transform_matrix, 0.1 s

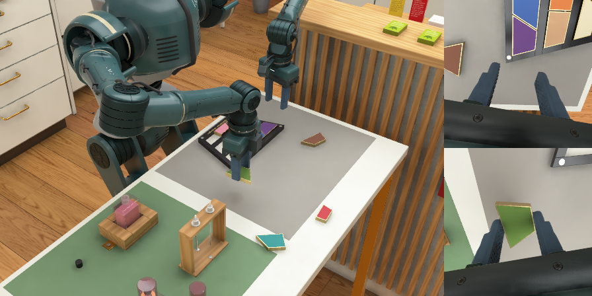R 393 -125 78, 0 -1 -100, -10 99 -1, 40. L 323 166 99, 1 0 -100, -97 23 -1, 48. Base. Camera 917 -964 911, -45 65 -61, 82 57 0
right matrix: -0.995 -0.101 0.001 0.393 -0.101 0.995 -0.008 -0.125 0.000 -0.008 -1.000 0.078; gripper: 0.040
left matrix: -0.229 -0.973 0.007 0.323 -0.973 0.229 -0.003 0.166 0.001 -0.008 -1.000 0.099; gripper: 0.048
base: 0.000 0.000 0.000

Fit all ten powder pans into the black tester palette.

right matrix: -0.893 -0.450 0.000 0.371 -0.450 0.893 -0.003 -0.098 0.001 -0.003 -1.000 0.078; gripper: 0.032
left matrix: -0.305 -0.952 0.008 0.348 -0.952 0.305 -0.003 0.204 0.000 -0.009 -1.000 0.122
